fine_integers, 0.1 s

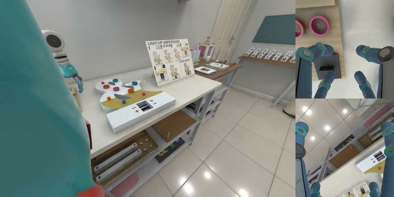R 351 47 383, 0 0 -100, 0 100 0, 126, tips 0 -73 123, 72 0 123, 0 72 123, -72 0 123. L 112 636 75, 1 0 -100, 78 63 1, 49, tips 0 32 123, 32 0 123, 0 -31 123, -32 0 123. Base. Head 52 34. Camera 131 69 319, 51 65 -57, 78 -62 0
35056,4748,38318,0,-31396,-2,12610,0,-7257,12321,7237,0,12328,0,7238,12328,-7237,0,12328,11207,63639,7464,13536,28315,86,4936,0,3169,12307,3154,0,12312,0,-3107,12291,-3162,0,12294,0,0,0,8998,6004

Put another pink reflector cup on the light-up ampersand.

35073,4745,38317,-1,-31407,-6,12610,0,-7253,12323,7235,0,12329,0,7235,12329,-7235,0,12329,6515,66182,7291,13547,28354,88,4989,0,3125,12307,3110,0,12303,0,-3174,12283,-3117,0,12286,-3,0,0,8977,5974
